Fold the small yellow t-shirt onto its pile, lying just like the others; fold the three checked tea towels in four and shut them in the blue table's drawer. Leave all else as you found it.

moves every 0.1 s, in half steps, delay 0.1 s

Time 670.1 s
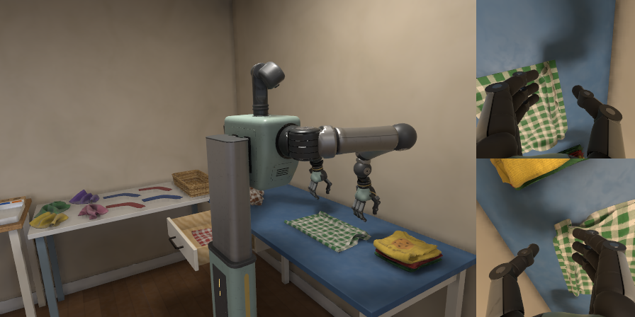C512 R646648598518598510406520474055t500463645i523535646m500535646r477535647e641546524 L614648678518598511596480518055t500537645i523465646m500465647r477465647e538543692

hold
R498498501
hold
R498498500
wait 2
B500503501
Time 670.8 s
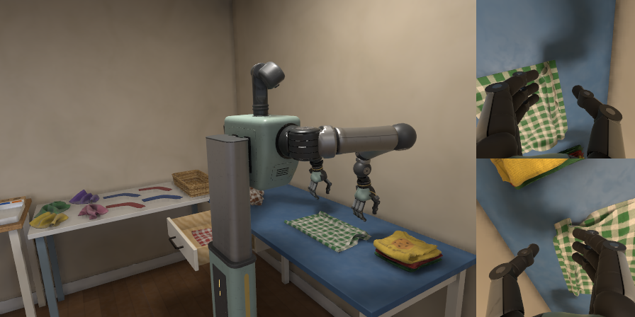C512 R646648599518598510406520474055t500463645i523535646m500535646r477535647e641546525 L614648678518598511596480518055t500537645i523465646m500465647r477465647e538544692

B500513505
B500528511
B499542516
B498551520
B498552521
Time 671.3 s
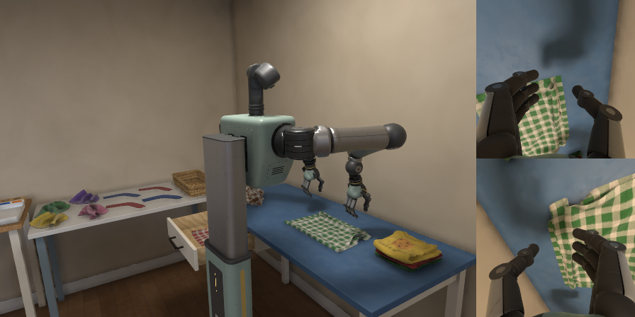C512 R635648618517598511407520470055t500463645i523535646m500535646r477535647e633546545 L600648696517598512596480522055t500537645i523465646m500465647r477465647e523544707

B499548519
B499538514
B499522508
hold
hold
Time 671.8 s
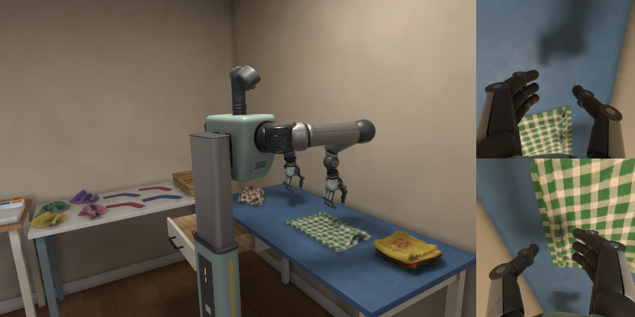C512 R622648639517598511408520466055t500463645i523535646m500535646r477535647e625546564 L583648715517598512594480526055t500537645i523465646m500465647r477465647e508543721

hold
hold
hold
hold
hold
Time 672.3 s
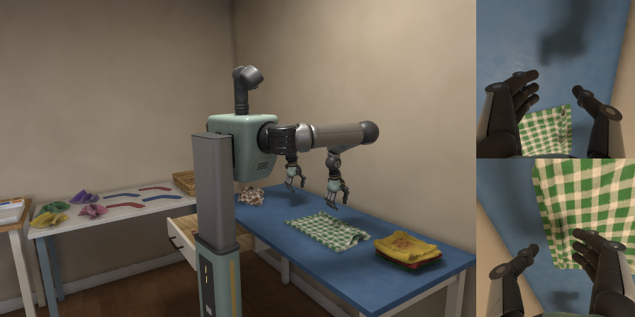C512 R623648638517598512408520466055t500463645i523535646m500535646r477535647e625546564 L584648714517598512594480526055t500537645i523465646m500465647r477465647e507544721

hold
hold
hold
hold
hold
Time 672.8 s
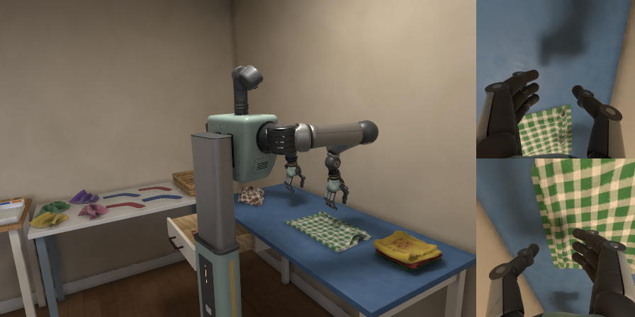C512 R624648638517598512408520466055t500463645i523535646m500535646r477535647e625546564 L584648713517598513594480526055t500537645i523465646m500465647r477465647e508544721

hold
hold
hold
R498496500500496500500 L495496495500496500500
R497494503498492500500t500501500 L491494488498492500500t500499500i500501500m500501500r500501500
R496490509498486501500i500499500m500499500 L483490477496484499500
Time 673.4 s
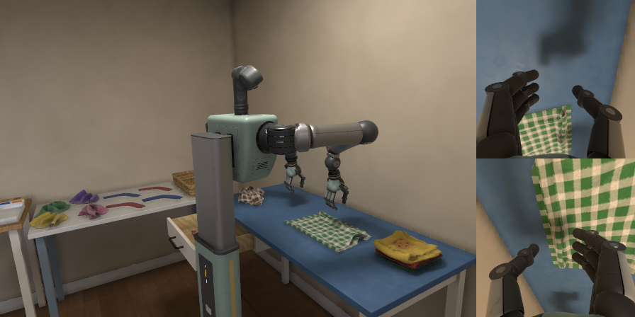C512 R623648638517598512409520464055t500463645i523535646m500535646r477535647e625546564 L584647713517598513594480528055t500537645i523465646m500465647r477465647e507543721

R494486515496480501500r500499500 L476486470496478501500
R493482519494476501500t500504500i500498500m500498500r500498500 L470484462496472501500t500496500i500502500m500502500r500502500
R493482519494472501500t500501500i500499500m500499500r500499500 L469482456494468501500t500498500
R493482521494470501500t500503500i500499500m500499500r500499500 L469484456492466500500t500497500
R493482523494470501500t500501500i500498500m500499500r500498500 L471484456491466502500t500499500
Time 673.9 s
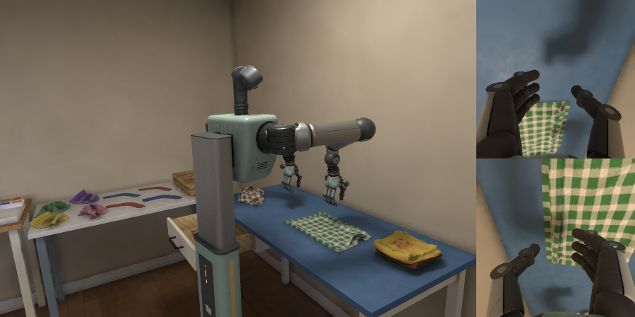C512 R622644643514599510419517444051t500465645i523534647m500534646r477534647e623543570 L577644704514598511584482551051t500535645i523466646m500466647r477466647e505543722

R493482523494470501500t500503499 L474484455493468503500i500501500m500501500
R493484521494470501500t500501500i500499500m500499500r500499500 L476484455494468501500m500502500r500502500
R493486523493470503500t500502500i500499500r500499500 L478486456494466501500i500501500
R493486523493470503500t500501500i500498500m500498500r500498500 L479486458491466502500t500499500i500502500e507494497
R491486522494470501500t500502500i500499500m500499500r500499500 L481486457491468502500t500497500m500501500e512484494
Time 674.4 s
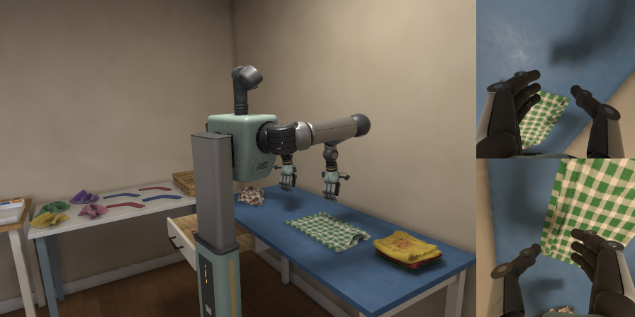C512 R620640649510599507437512423048t500467645i523533647m500533646r477533647e621539577 L571640692510599509565487575049t500534645i523467647m500468647r477468647e505543722

R491486522494470501500t500506499i500497500m500497500r500497500 L483488459494466501500t500493499i500503500m500503500r500503500e514478493
R491488522494470501500t500501500i500499500m500500501r500499500 L485490459494466501500t500499500i500501500m500501500r500501500e512488494
R490488524494470501500t500503500i500498500m500498500r500498500 L487490460492466500500t500499500i500501500m500501500r500501500e512496493
R491492522493470503500t500498500i500499500r500499500 L489492460492468500500t500501500e514492491
R490490524493468504500t500499500 L491490461492468500500i500501500m500501500r500501500e514484491
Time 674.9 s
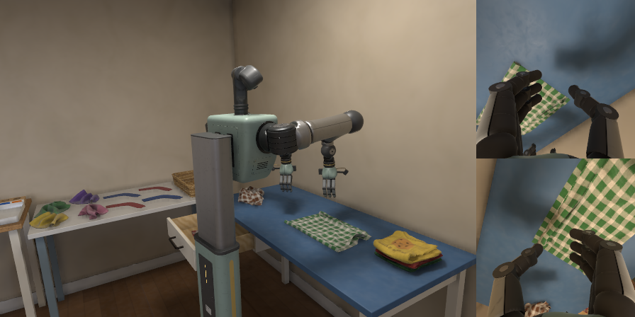C512 R618638656507600504462506408043t500470645i523530647m500531647r477530647e616536586 L567638682508600504538493592044t500531645i523469647m500470647r477470647e508539721

R488492524493466504500 L493492461492466500500e514490491
R488492524493466503500m500499500 L493492461494468501500
R490490524493468503500 L493492459492468500500
R488490524493468504500i500499500m500499500r500499500 L495492460492468500500
R488492526493468504500m500499500 L497492462492466500500i500501500
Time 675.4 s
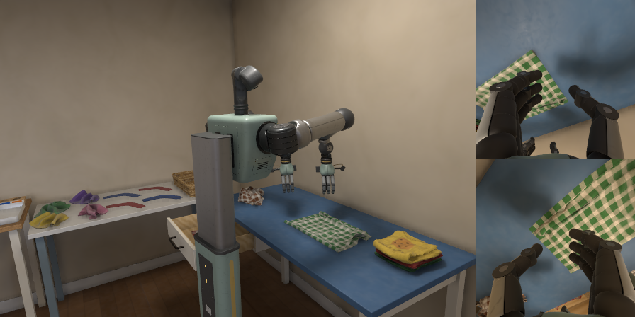C512 R615635664503600498495498400043t500469645i523530647m500530647r477530647e610534597 L565636671507600499505501600043t500531645i523470647m500470647r477470647e511538719

R488494526493466503500m500499500 L497492460494466501500i500501500r500501500
R488494526493466503500 L497494460494468501500t500499500m500501500
R488494524493468504500t500501500i500499500m500499500r500499500 L499496461492468498500i500501500
R486494523493468504500t500503500i500498500m500498500r500498500 L501496461492468498500t500497500i500502500m500502500r500502500
R486494525493468503500t500501500i500499500m500499500r500499500 L503496462492468500500t500499500i500501500m500501500r500501500
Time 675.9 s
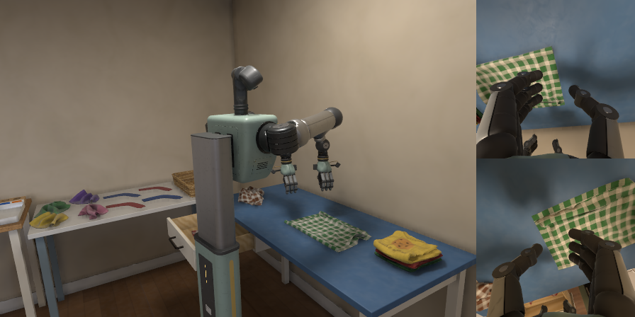C512 R612634670501600492523492403042t500469645i523529647m500529647r477529647e600534608 L565635662508600495478507597042t500531645i523471647m500471647r477471647e514541718

R488496524493470503500 L506496466494470501500
R490496518495474503500 L505498470494474499500e515500489
R491498512498482501500 L505498479496482499500e510500494
R495498505498490500500 L503498486498490500500
L500498490
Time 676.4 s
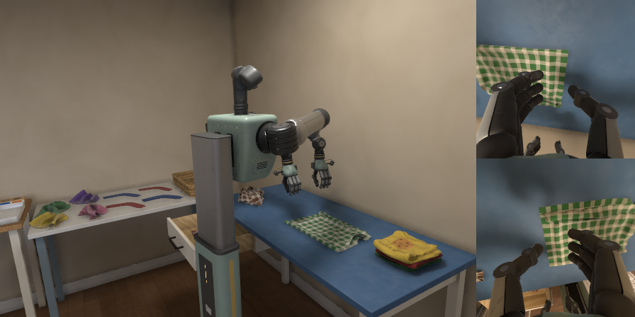C512 R610634676501599487545488411040t500470645i523528647m500528647r477528647e590536616 L566634655510599492456512589040t500530645i523472647m500472647r477472647e517542716

R499498498500498500500
L500498498500500500500
hold
L499498498
hold
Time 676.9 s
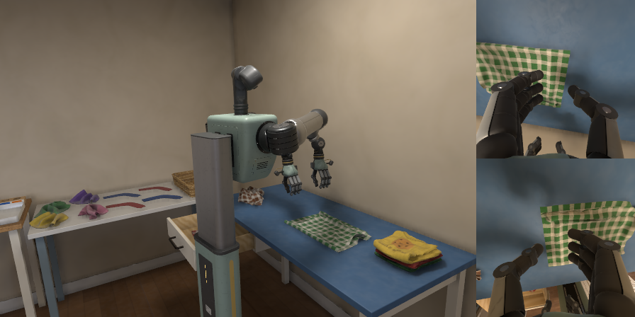C512 R609634676501599487546488412040t500470645i523528647m500528647r477528647e590536617 L566634654510599491455512589040t500530645i523472647m500472647r477472647e517542716

R500498492
R498500489
hold
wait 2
L499500498
R499508496e493512504 L499508498e500510500
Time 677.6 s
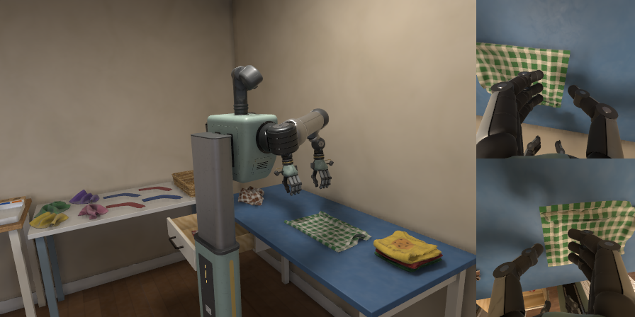C512 R609634676501599487546488412040t500470645i523528647m500528647r477528647e591535616 L566634654510599491455512589040t500530645i523472647m500472647r477472647e517542716

R499522496e493526504 L499522496e502524500
R499536496e495542505 L499536496e502540500
R501544496e495550505 L500546498e502546500
R499552496e495556505 L500552498e502550500
R499544498e495550505 L499544498e500546500
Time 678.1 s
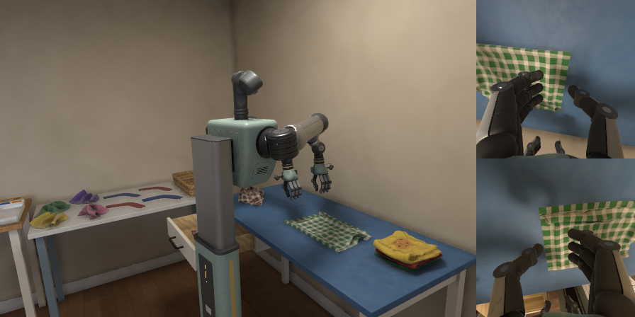C512 R610643675501599487546488412040t500470645i523528647m500528647r477528647e590545616 L566643654510599492455512589040t500530645i523472647m500472647r477472647e517552716

R497538497e495546505 L499538498e500542500
R497530495e495540503 L499532498e500536500
R499536494e495544503 L499536496e500538500
R499542496e495550503 L499542496e500546500
R499542496e495550505 L500542498e500546498
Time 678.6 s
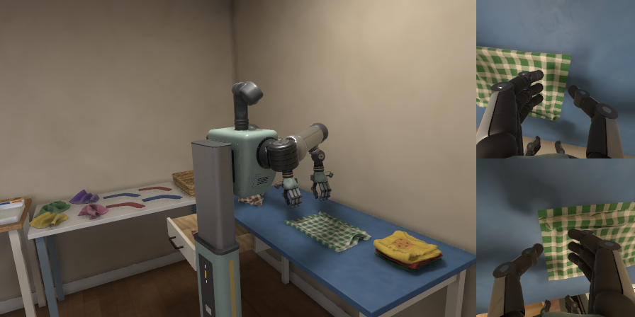C512 R610654676501599487546488412040t500470645i523528647m500528647r477528647e590556616 L566654654510599491455512589040t500530645i523472647m500472647r477472647e517563716

R499538496e495546505 L500538498e500542500
R499526498e495536503 L499526498e500530500
Re495524503 Le498518500
L499500498
hold
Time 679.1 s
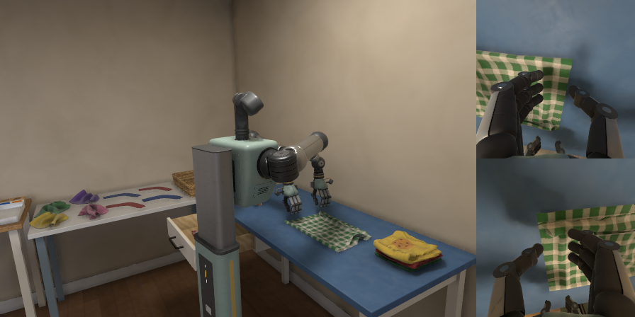C512 R609662676501599487546488412040t500470645i523528647m500528647r477528647e591562616 L566661654510599491455512589040t500530645i523472647m500472647r477472647e517569716

R499500494
hold
hold
R499504498 L499504498
R498508500 L499510498
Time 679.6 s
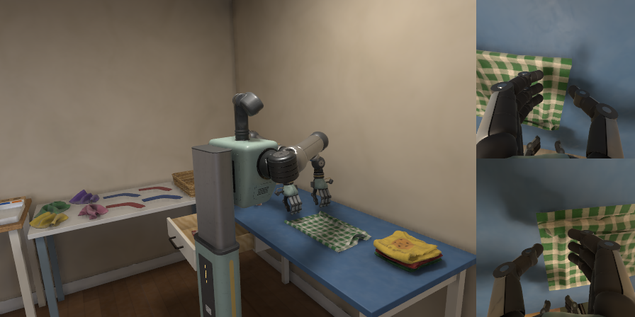C512 R610662676501599487546488412040t500470645i523528647m500528647r477528647e591563616 L566662654510599491455512589040t500530645i523472647m500472647r477472647e517569716

R498520500 L499520498
R498530501 L499530498
R498538501 L498538500
R498542501 L498542500
R498540500 L499540498
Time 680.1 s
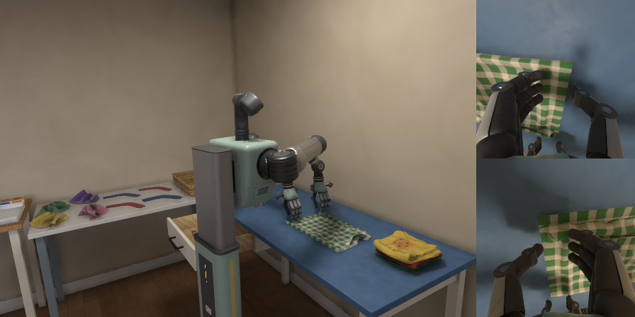C512 R609669677501599487546488412040t500470645i523528647m500528647r477528647e588569618 L566669654510599491455512589040t500530645i523472647m500472647r477472647e518575716

R497534497500500500500e485546511 L499536498
R499524496e488538507 L499526498
R499516494 L500516498
R499508496
Rt500499501
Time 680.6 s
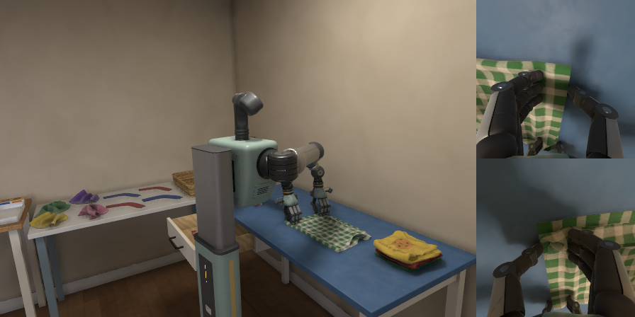C512 R609676677501599487546488412039t500471644i523528647m500528646r477528647e587575620 L566676655510599492455512589040t500529644i523472646m500472647r477472647e518579715

hold
Lt500501501
Rt500497502
hold
Rt500496502 Lt500501502
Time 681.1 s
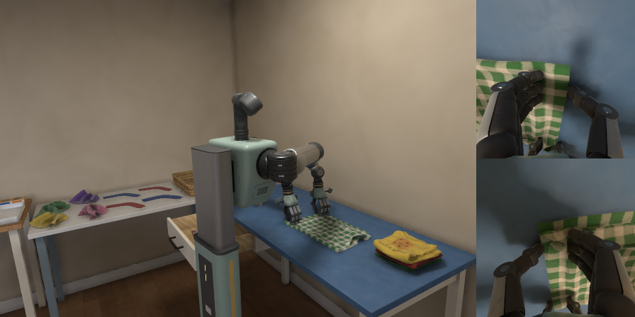C512 R609676677501599488546489412038t500472645i523528647m500528647r477528647e587575619 L566676655510599493455511589040t500529644i523472646m500472647r477472647e519579715

Rt500499501i500498500m500498500r500498500 Lt500500501i500502500m500502500r500502500
Rt500502500m500499500 Li500501500m500501500
Rt500506499i500497499m500497499r500497499 Lt500495499i500503499m500504499r500504499
Rt500511497i500494499m500494499r500494499 Lt500488497i500506498m500507498r500507498
Rt500515496i500493498m500492498r500492498 Lt500482495i500510498m500510498r500510498
Ri500494499m500493499 Lt500483495m500508498r500509498
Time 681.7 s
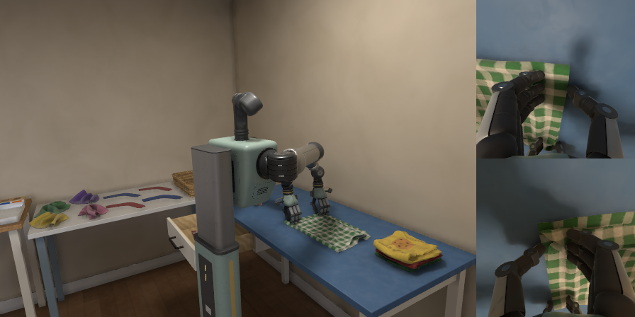C512 R609676678501599488546489412029t500478643i523524646m500524646r477524646e587576620 L566676655510599492455511589029t500524643i523476645m500477645r477477646e519579715

Rt500503500i500497500m500497500r500497500 L499504496t500493499i500505500m500504500r500505500
Rt500497502i500500501m500500501r500501501 Lt500501502
Rt500495503r500501501 Lt500504503i500501501m500500501r500500501
Lt500505503m500500501
Rt500496502 Li500500501r500499501
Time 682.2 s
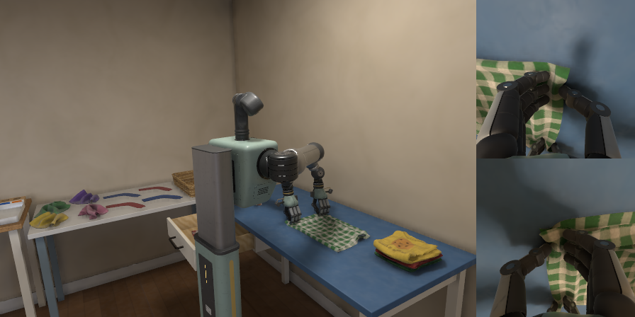C512 R609677677501599487546488412019t500484642i523521646m500521646r477520646e587576620 L566677654510599491455512589014t500514642i523482645m500482645r477483646e518579715

Rt500495502r500501501 Lt500506503i500499501m500499501r500498501
R497502495t500493502i500501501m500501501 Lt500508503i500497501m500497501r500496501
Rt500492503i500502501r500502501 Lt500510503i500496501m500496501r500495501
Rt500491502 Lt500510503i500496501r500496500
Rt500490503m500501500r500501500 Lt500512503i500496501
Rt500489503 Lt500513504
